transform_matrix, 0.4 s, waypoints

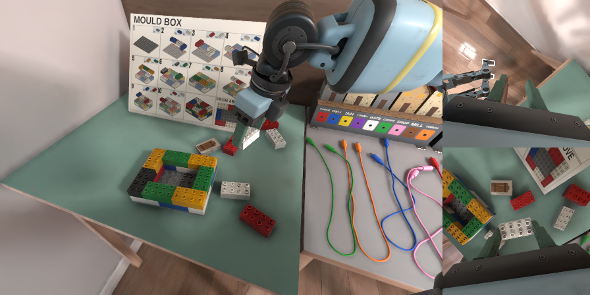R 530 -138 99, 16 15 -98, 60 -80 -2, 63. L 378 400 151, 0 0 -100, 100 -5 0, 41. Base. Head -11 44. Camera 222 -16 373, 70 -14 -70, -20 -98 0
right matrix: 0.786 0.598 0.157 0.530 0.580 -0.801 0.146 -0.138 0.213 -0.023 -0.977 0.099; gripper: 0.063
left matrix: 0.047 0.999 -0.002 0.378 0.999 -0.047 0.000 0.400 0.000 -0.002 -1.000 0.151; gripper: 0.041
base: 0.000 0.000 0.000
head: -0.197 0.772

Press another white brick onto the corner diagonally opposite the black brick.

right matrix: 0.476 0.872 0.118 0.497 0.832 -0.489 0.261 -0.062 0.285 -0.026 -0.958 0.093; gripper: 0.053
